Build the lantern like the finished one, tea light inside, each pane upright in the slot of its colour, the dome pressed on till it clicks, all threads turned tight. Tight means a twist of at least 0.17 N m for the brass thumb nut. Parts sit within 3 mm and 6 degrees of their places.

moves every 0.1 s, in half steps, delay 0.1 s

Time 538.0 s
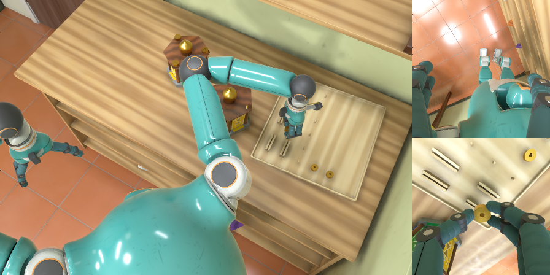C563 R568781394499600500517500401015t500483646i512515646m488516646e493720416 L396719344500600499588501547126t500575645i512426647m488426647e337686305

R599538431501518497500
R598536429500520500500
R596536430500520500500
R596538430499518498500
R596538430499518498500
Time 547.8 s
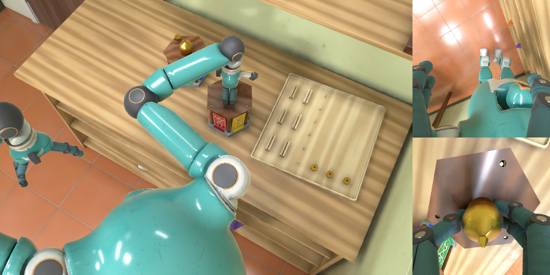C563 R513771430500600501487501401034t500473645i512525646m488526647e449723392 L396719344500600499588501547126t500575645i512426647m488426647e337686305

R500488500
R500490500
R500494500
hold
hold
R502486499
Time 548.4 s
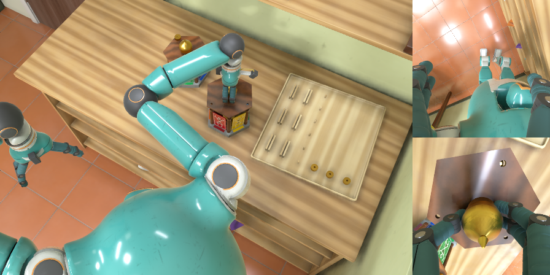C563 R513769430500600501487501401034t500473645i512525646m488526647e449722392 L396719344500600499588501547126t500575645i512426647m488426647e337686305

R506474499
R525476492
R550486483
R582494473
R604500468497500499500
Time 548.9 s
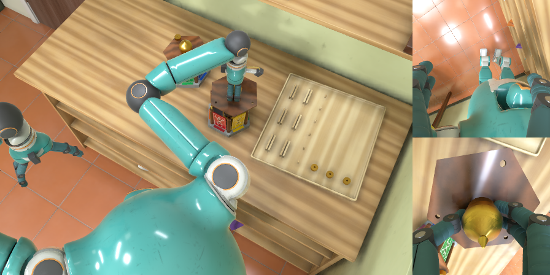C563 R520765428499600501487501401034t500473645i512525646m488526647e455718398 L396719344500600499588501547126t500575645i512426647m488426647e337686305

R616504460
R618508459
R616520460
R613530464
R612540462e604508536
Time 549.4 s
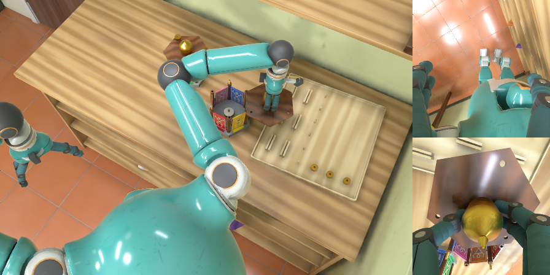C563 R552769418499600500487500401034t500473645i512525646m488526647e481718412 L396719344500600499588501547126t500575645i512426647m488426647e337686305

R608546463
R608550463
R608550463
R609550464
R607548465499502498500
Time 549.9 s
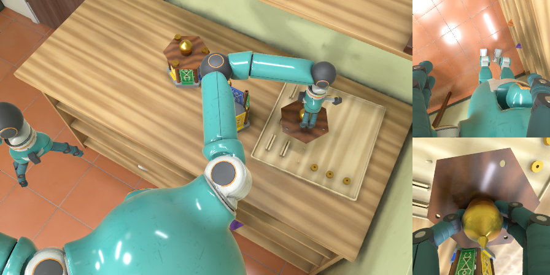C563 R584783407499600500487499401034t500473645i512525646m488526647e510723417 L396719344500600499588500547126t500575645i512426647m488426647e337686305

R606548464
R602548464500500500500
R584546470
R561544478
R533540490499500498500
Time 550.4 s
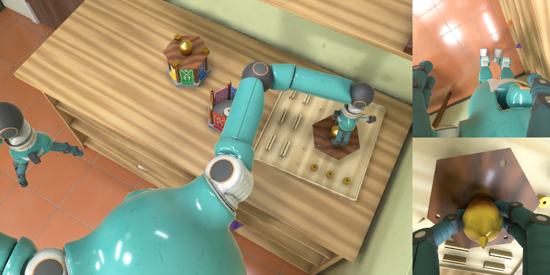C563 R607795400499600499487499401034t500473645i512525646m488526647e536729413 L396719344500600499588501547126t500575645i512426647m488426647e337686305

R511536496t500521493i500483495m500482494
R502530499
R500522500
R498516501
R497512499
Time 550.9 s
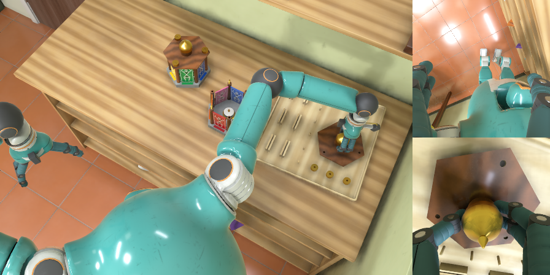C563 R610804399499600498487498401034t500473645i512525646m488526647e538733412 L396719344500600499588501547126t500575645i512426647m488426647e337686305

R497508499
R500504500
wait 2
Rt500511497i500491498m500491498
Rt500501500i500499500m500499500
Rt500498500i500501500m500501500
Rt500497500i500503500m500503500
R500502500t500497500i500504500m500504500
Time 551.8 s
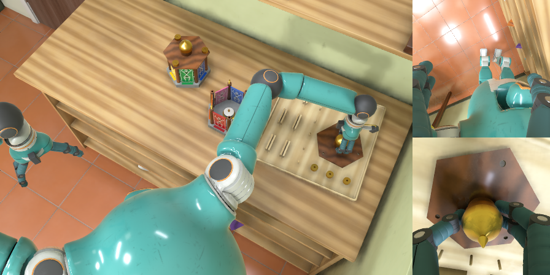C563 R610805399499600498487498401040t500470646i512527647m488528647e538733412 L396719344500600499588501547126t500575645i512426647m488426647e337686305

Rt500493500i500509500m500508500
Rt500492500i500509500m500508500
Rt500494500
hold
hold
